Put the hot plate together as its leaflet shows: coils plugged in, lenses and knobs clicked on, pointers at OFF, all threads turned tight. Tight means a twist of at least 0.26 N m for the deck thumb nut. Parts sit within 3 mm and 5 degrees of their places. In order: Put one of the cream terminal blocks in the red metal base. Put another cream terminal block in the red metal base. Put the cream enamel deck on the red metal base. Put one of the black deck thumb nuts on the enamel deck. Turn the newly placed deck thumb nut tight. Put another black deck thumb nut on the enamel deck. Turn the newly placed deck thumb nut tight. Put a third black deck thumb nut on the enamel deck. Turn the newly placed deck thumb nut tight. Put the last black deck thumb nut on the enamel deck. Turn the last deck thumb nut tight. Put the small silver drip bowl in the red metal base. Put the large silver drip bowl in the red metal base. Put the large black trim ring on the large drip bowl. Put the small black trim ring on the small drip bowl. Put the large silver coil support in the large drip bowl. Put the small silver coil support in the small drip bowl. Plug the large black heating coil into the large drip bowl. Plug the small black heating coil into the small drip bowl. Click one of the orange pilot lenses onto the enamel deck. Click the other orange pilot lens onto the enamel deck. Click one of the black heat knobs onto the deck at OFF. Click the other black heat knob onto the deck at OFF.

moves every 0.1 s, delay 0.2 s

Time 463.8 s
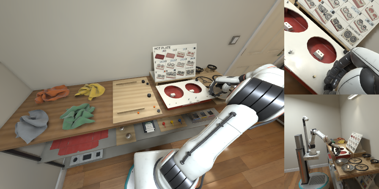C545 R643633385500600500465500594013t521548676i534582678m510582677r486557586l470557578e577548294 E495545

R499499500500525499500m498481491r500501496l500501497
R500499500500525499500
R500499500500526499500t514539484i496483493m498479490r500502498l500501498
R501499499500525498500
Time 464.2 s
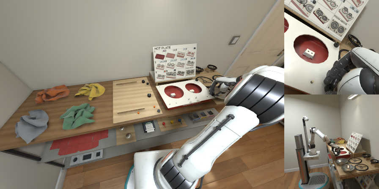C545 R642633385499600500501500600012t514549675i534580678m510584678r486558582l469558574e568541289 E495545

R501499499500525498500t519539484r499502499
R501500499500525499500
R501500499499524499500t523538484m496476488r500502499
R501500498499523499500t525539484m496475488r500501499
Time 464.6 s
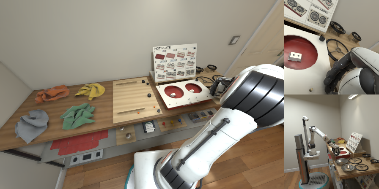C545 R642632385500600501538500593011t509550675i534578677m512586678r486560580l469559573e560537286 E495545

R501499499499522499500
R501499499499522499500t527538484
R501500498499522499500
R502499498499519499500
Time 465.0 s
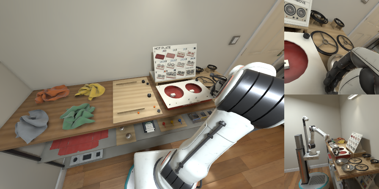C545 R642632385500600501566500575009t510551674i534576677m510586678r486561580l469559573e556536285 E495545

R502499498499512499500t529538484m497474487
hold
Rt531538483m496473486
hold
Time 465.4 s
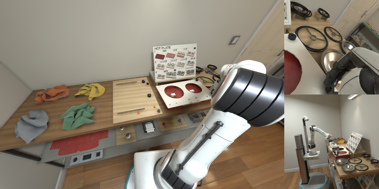C545 R642632386501600501580499560008t509551674i534575676m512587678r486561580l469559573e555536286 E495545

Rt522527491i497492496m495479490
Rt507508499i499498499m498494498
Rt500499500i500501500m501500500
Rt501499500i500502500m501501500
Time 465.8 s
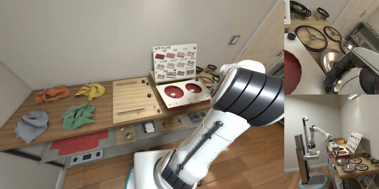C545 R642632386501600500580499560008t508551674i534575676m511587678r486561580l469559573e555536286 E495545

Rt502498500i500503500m501502500
Rt502498500i500503500m501502500
Rt505494501i501511501m500505500r500499502l500499502
Rt510489502i500519502m499510500r500496505l501497504
